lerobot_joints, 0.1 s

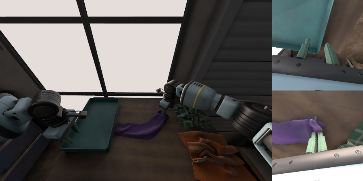R joints 102 29 -88 71 85 -83 -6, 591 -190 46, -4 5 -100, 74 -67 -7, 5. L joints 99 66 -78 128 85 -93 -30, 388 288 131, -1 1 -100, -100 3 1, 40. Torso joints 429. Base. Head 0 38. Camera 189 0 551, 79 0 -62, 0 -100 0
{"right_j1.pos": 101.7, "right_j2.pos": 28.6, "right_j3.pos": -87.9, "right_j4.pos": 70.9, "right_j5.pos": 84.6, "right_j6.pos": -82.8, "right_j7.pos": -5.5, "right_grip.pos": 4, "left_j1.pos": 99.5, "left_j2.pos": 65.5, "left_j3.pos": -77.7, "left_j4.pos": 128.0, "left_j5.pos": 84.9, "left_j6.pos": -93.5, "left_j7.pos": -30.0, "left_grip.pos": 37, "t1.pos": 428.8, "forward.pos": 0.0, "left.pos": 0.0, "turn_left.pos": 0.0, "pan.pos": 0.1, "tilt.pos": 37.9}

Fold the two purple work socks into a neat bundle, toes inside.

{"right_j1.pos": 106.4, "right_j2.pos": 26.6, "right_j3.pos": -93.3, "right_j4.pos": 82.9, "right_j5.pos": 75.2, "right_j6.pos": -85.3, "right_j7.pos": 15.4, "right_grip.pos": 0, "left_j1.pos": 99.3, "left_j2.pos": 65.6, "left_j3.pos": -77.9, "left_j4.pos": 127.8, "left_j5.pos": 84.7, "left_j6.pos": -93.2, "left_j7.pos": -30.2, "left_grip.pos": 37, "t1.pos": 429.9, "forward.pos": 0.0, "left.pos": 0.0, "turn_left.pos": 0.0, "pan.pos": 0.1, "tilt.pos": 37.9}
